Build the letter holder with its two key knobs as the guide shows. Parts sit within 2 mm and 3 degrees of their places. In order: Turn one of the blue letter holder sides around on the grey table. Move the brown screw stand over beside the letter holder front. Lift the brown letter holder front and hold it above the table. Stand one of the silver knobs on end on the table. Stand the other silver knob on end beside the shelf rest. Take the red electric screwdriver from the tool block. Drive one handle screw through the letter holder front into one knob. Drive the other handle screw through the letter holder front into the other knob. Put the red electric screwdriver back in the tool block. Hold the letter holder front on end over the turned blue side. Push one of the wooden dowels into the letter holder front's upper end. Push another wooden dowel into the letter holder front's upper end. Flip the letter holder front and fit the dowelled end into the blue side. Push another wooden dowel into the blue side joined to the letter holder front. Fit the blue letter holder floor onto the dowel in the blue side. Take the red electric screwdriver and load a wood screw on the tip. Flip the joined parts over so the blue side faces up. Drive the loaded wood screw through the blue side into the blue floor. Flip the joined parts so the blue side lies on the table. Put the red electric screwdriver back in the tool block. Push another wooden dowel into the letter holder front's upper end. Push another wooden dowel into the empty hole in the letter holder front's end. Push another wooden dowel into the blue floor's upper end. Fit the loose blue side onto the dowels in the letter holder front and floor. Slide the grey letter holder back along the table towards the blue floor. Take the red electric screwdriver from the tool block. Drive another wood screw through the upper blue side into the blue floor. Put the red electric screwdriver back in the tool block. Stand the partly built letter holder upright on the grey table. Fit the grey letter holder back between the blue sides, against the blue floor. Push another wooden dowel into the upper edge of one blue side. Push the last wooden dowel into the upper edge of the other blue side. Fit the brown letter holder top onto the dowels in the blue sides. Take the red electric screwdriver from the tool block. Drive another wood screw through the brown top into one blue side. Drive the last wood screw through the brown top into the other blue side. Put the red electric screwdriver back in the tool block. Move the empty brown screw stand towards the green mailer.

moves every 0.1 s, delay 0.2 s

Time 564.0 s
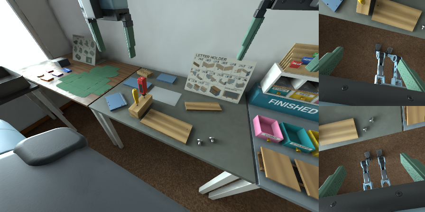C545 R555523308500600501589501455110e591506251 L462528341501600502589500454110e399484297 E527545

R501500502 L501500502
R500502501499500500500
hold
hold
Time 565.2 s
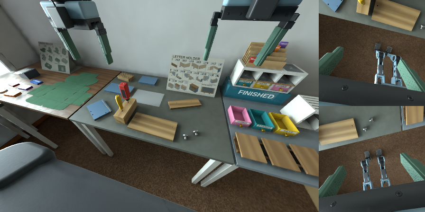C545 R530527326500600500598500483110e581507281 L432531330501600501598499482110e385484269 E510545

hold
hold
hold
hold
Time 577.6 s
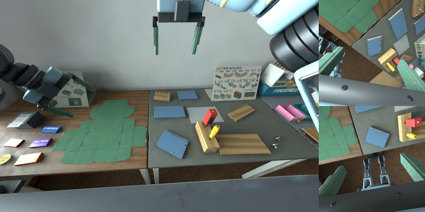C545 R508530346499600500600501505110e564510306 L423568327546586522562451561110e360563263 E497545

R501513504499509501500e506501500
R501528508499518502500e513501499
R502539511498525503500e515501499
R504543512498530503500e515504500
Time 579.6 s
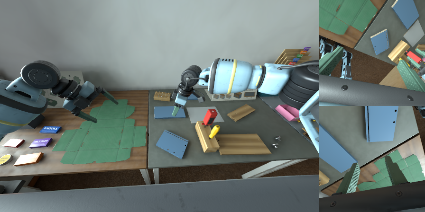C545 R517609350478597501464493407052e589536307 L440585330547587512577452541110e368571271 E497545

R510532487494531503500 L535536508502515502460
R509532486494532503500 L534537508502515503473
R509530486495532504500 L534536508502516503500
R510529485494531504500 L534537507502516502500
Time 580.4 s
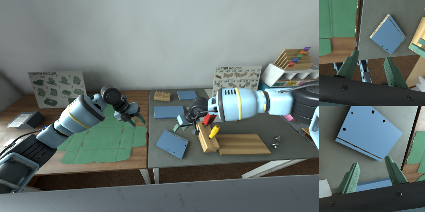C545 R525637337471595510405473482052e601548302 L472620338542591494591458495052e396587288 E497545

R512522481494531505500e513514490 L534536508502515502500
R511520480494531505500e515517488 L533537508502515502500
R509516483495526504500 L533536508503515503500
R507512487496520503500 L532535509503515503500
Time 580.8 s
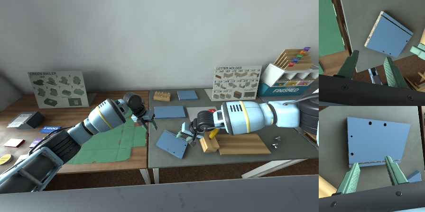C545 R530647329470594515410466529052e608554297 L487636341536592487588462472052e413589293 E497545

R504506493498511502500 L527529508502513502500
L520522505501509501500
R500500500 L510512503501505501500
L503504501
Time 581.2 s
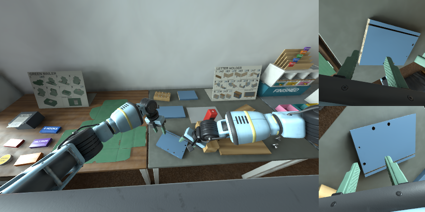C545 R532650325470594517418465546052e610558294 L498648344531594483583465456052e428589295 E497545

hold
hold
R499511498499500499500 L501510497500499499500
R498522497 L502520495
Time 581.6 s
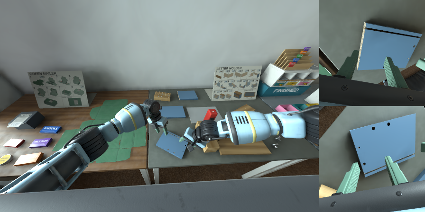C545 R532650325470594517418465546052e611558294 L500650344529594483582466453052e434589296 E497545

R498525497e492514503 L502524495
R498520500e492510503 L503518497
R496515501 L504514497
R495510502 L506509497
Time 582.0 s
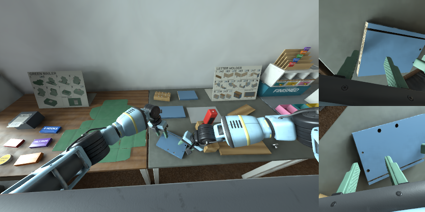C545 R532658324470594516418466546052e608562295 L501658343530594483582465454052e435591294 E497545

R493504504 L506504497
R493501504 L506501496
R492500504 L508500495
R491499505 L510500494
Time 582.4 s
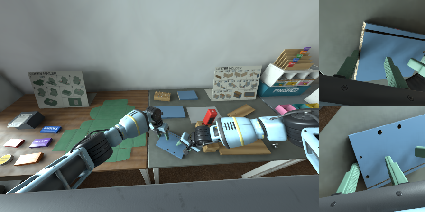C545 R530662325471594516418467547053e605565297 L502661342530594484582466454052e437593293 E497545

R491499505
R491499505
hold
hold
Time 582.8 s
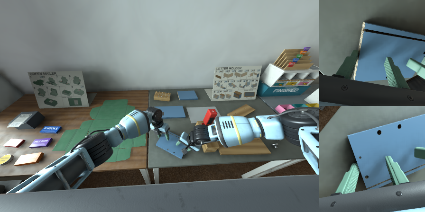C545 R530662325473595515417470547054e603565298 L502661342528595485583468454054e438593293 E497545

R492487506502496504500 L509488493499497497500
R492477508502492504500 L508478491499493497500e482500501
R492479510502489504500 L507480491499490496500
R492489509502487504500e496487505 L507491489498488496500
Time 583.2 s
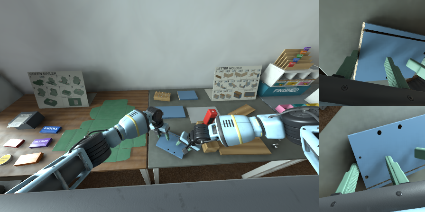C545 R530660325473595514416470544054e604564297 L502658341528595486585469457054e436593293 E497545

R492494509502486504500 L507497489498487496500
R492494511502486504500 L508496490499487496500
R491495509501486503500 L508496490499488496500
R491495509501486504500 L509496490499488496500
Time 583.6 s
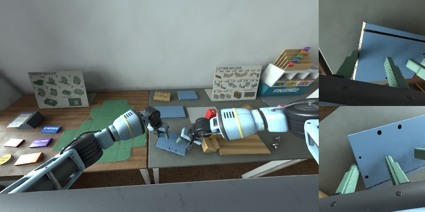C545 R530656329470595508408469526054e603558300 L500655339530595493592469476054e427595291 E497545

R490495508501486504500 L509497491499487496500
R490496508501486504500 L509497491499487496500
R489496507501486504500 L509496491499487495500
R489496506501486504500 L510496491500487495500
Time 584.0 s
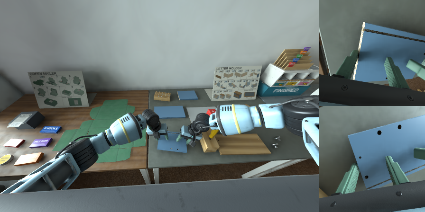C545 R531656332469595501405469508054e601557301 L499655336531595499595469494054e422598289 E497545

R488496506501486504500 L510497492500487496500
R487497506501486504500 L510496493500487496500
R487497505500486504500 L511496494500487495500
R487497504500486504500 L511495494500487495500
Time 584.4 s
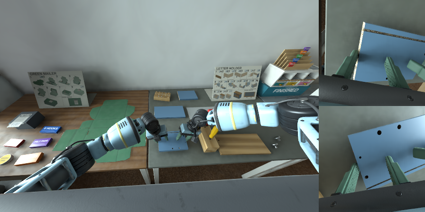C545 R530655335470595496405469491054e599558302 L499655333530595504595469511054e420600286 E497545

R486497503500486504500 L511495494501487496500
R486497503500486504500 L511495495501487496500e500505495
R486498502499486504500 L511495496501487495500
R485498502499485504500 L511496496501487495500
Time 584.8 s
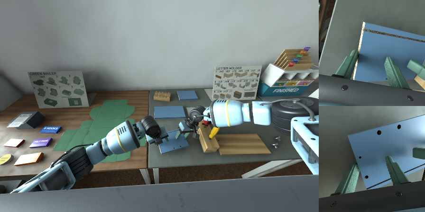C545 R529655339471595490409470470055e595560304 L499654330529595511590469531054e419603283 E497545

R485498501499486504500 L511496497502487496500
R485498500499486504500 L511495498502487496500
R485498499498486504500 L512494498502487496500
R485499499498485504500 L512494499502487496500
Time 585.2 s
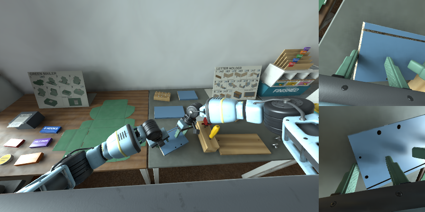C545 R528654342474595485417470453055e591562306 L500654328526595517582469548054e419606280 E497545

R484499498498485504500 L511494499502487495500
R484499498497486503500 L511495500502487495500
R485501497497487503500 L511497502503487496500
R485504496497487504500 L510499502503488497500
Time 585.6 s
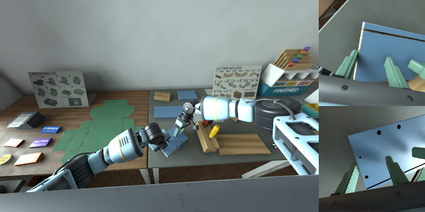C545 R526654344477595480427470439055e586563307 L501654326523595521572469562054e421608278 E497545

R485505495497488503500 L510500503503489497500e507504497
R486506494497489503500 L510501503503490496500
R487513493497492503500 L508507505504493496500
R490519491 L507513506
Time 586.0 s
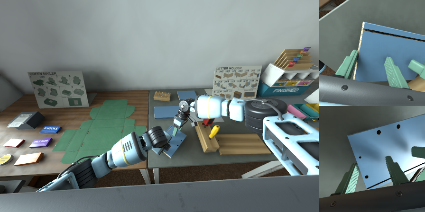C545 R523655346481595477438470427055e580565309 L503655324518595524561470573055e424611276 E497545

R491518490 L506513507
R492513490 L506508507
R491507490
L505501507
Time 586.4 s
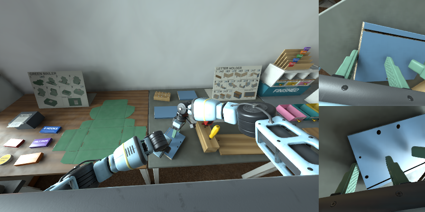C545 R523661347482595476442470425055e575570308 L503661323518595525557469576054e425613273 E497545

R491502490496499503507
hold
hold
hold
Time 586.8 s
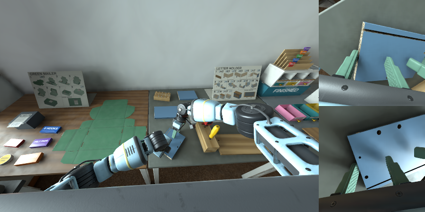C545 R523662347482595476442470425055e575571308 L503661324518595525557469576054e426613273 E497545

hold
R495500495498499502500 L503500506502500499500
R498500500500500500500 L501500504500500500500
R501500504 L499499501
R503499505499500501510 L497499497
R504499504
R502500502500500500495
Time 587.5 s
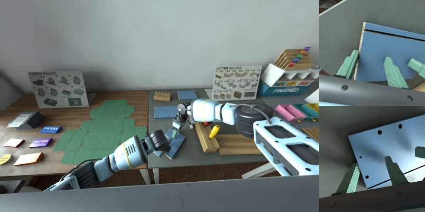C545 R523662347482596476442471424052e574571308 L503661323517596524558470576052e426613273 E497545

L500500500
hold
hold
hold
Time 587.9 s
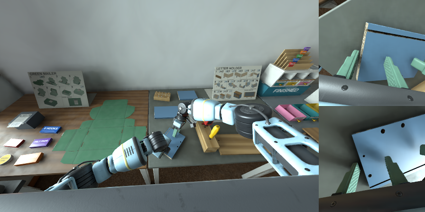C545 R524662349482595476442470425052e574571308 L502661323518595525557469576052e425613272 E497545

R500487500e505488503 L499488500
R501474500 L498475500
R506465498501501499500 L491466500e490491509
R512462492502503498500 L482465499e483490508
R519459489504505496500 L473464499e477491506
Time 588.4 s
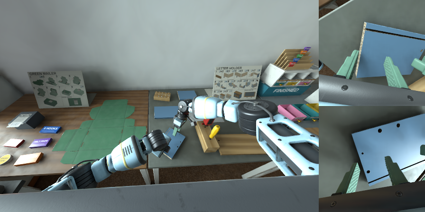C545 R524657349482595476442470425052e576567309 L502656323518595526557469576052e424612273 E497545

R523459486504506495500 L468465498e473492503
R524458484504506495500 L465465498e472491502
R525457484504506496500 L465464499e473488502
R525458484504506496500 L465466498e473487502
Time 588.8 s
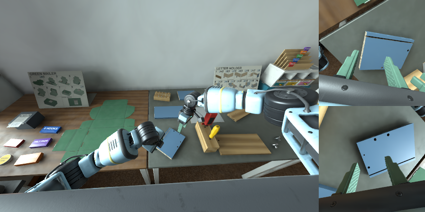C545 R532640344485597483435477427052e590552307 L491640322518595525557469576052e414609276 E497545

R525458485504506495500 L465466498
R525458485504506495500 L465466499
R525457485504507495500 L465465499e467473507
R525457484504507495500 L465465498e459461509
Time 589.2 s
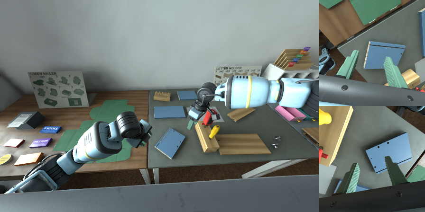C545 R543619337491599492427488433052e607536297 L474623321518595526557468576052e399602277 E497545

R524459485504506495500 L464465499e459457506
R520466487503505496500 L465465499e464461500
R515475490502503497500 L466467499e470469495
R508486495501502498500 L472472499e476473494
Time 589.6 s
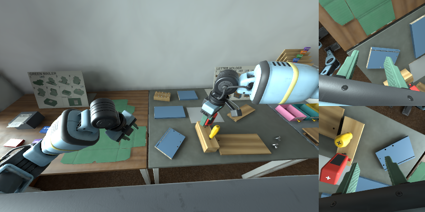C545 R553602331497600498421497439052e615529289 L461609321518595526557468575052e386589279 E497545

R502496499 L479480499e481476495
L488489500e489484497
hold
hold
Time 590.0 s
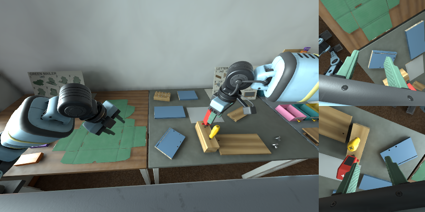C545 R557595328500600500418500442052e619526284 L448596320518595526557468576052e374575276 E497545

hold
B500499498
B501494494
B503488488
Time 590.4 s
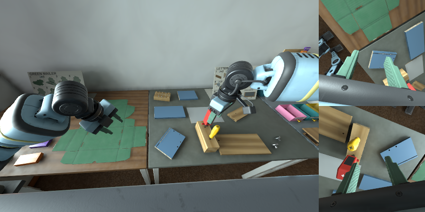C545 R557595328500600500418500442052e619526284 L447596320518595526557469576052e374575276 E497545

B504482481
B505476474
B506471470
B507468466
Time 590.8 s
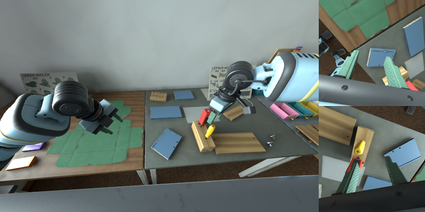C545 R557595328500600500418500442052e619526284 L448596320519595526557468576052e374575276 E497545

B507466464
B507466462
B507466463
B507467464
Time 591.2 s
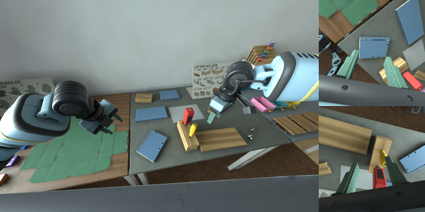C545 R557595328500600500418500442052e621526283 L448596320518595525557469576052e376575278 E497545

B506469467
B505472471
B505477475
B504483481
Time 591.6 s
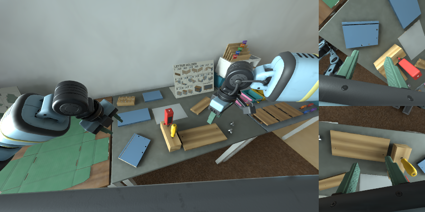C545 R557596328500600500418500442052e620526283 L447596320518595525557469576052e375575277 E497545

L498500500500500500500 B503489488
B501495494
B505497494
L499500499 B515493486
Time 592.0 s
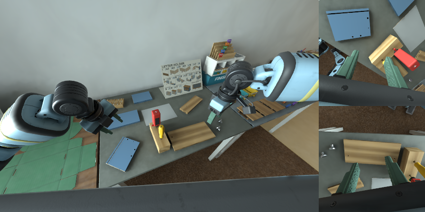C545 R557596328500600500418500442052e618526284 L447596320518595525557469576052e373575276 E497545

B528486475
B540480464
B548476457
B552473452
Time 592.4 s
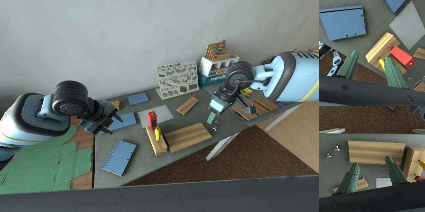C544 R557595328500600501418501442052e620526286 L448596320518595526557468575052e375575278 E497545

B554472450
B552472451
B548475456
B540479463
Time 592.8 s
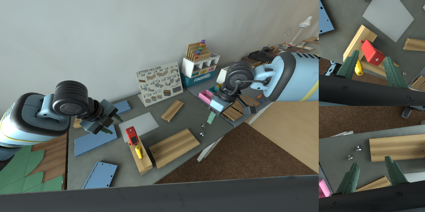C545 R557595328500600500418500442052e619526284 L448596320518595525557469576052e374575276 E497545

B530485472
B518491483
hold
hold
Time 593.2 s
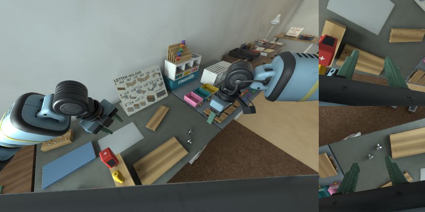C545 R557596328500600500418500442052e619526284 L447596320518595525558469576052e374575276 E497545

B500500500
R499506499499500500500e503515503 L500506499499500500500e502509501
R501518502498500500500e507540508 L501517502498500500500e504525504
R501528501498500500500e509559510 L501526502498500500500e505539508
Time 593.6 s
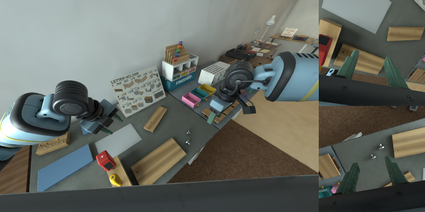C544 R557595328500600500418500442052e619526285 L448596320518595526557469576052e374575277 E497545

R500526499e509563509 L500526499e506542509
R500522499e506559506 L500522499e505539508
R500519500e504552505 L500519500e505535508
R500516501501500500500e502547505 L500515501501500500500e506532510
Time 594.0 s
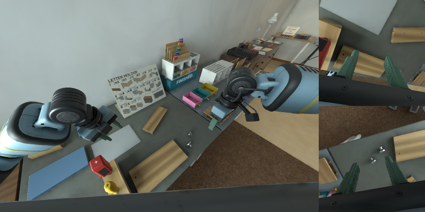C545 R557598320500600498419499442052e622540281 L448598312518596523557471576052e376582271 E497545

R500508501e500543505 L500508501502500500500e507527512
R499500500501500500500e499529503 L500500501e506514509
R499497500e499511501
hold
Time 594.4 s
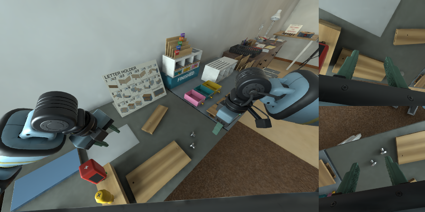C545 R558593313500600499419500442052e623550276 L448594305518595524558469576052e379584268 E497545

R500502500500500500500
hold
R500501500 L496502500500502501500
L484505501500508502500e478486487
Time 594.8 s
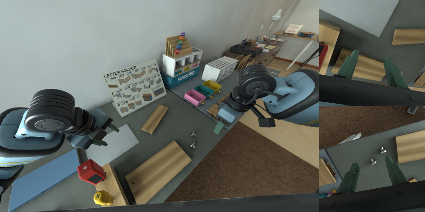C545 R558592313500600500419500442052e623552276 L448593305518595525558469576052e379585268 E497545

L470509503500514503500e461472474
L458512505500519503500e458470464
L452514505500523503500e464476459
L450515505500524504500
